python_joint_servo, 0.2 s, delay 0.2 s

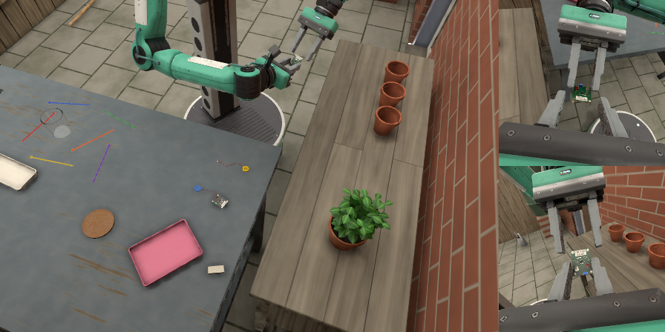R joints 10 22 -19 100 -83 82 -75, 465 -71 201, -17 95 -27, 98 18 -1, 29. L joints 23 22 -44 118 -127 74 -23, 457 -30 219, 12 -69 -71, -98 -17 0, 50. Torso joints 823. Camera 1060 -678 902, -44 33 -84, 59 80 0
right.servo_j([0.182, 0.391, -0.335, 1.742, -1.443, 1.435, -1.309])
right.gripper.move(0.029)
left.servo_j([0.397, 0.388, -0.765, 2.060, -2.223, 1.299, -0.397])
left.gripper.move(0.050)
torso.move(0.823)

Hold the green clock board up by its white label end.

right.gripper.move(0.021)
left.servo_j([0.395, 0.377, -0.775, 2.045, -2.236, 1.287, -0.401])
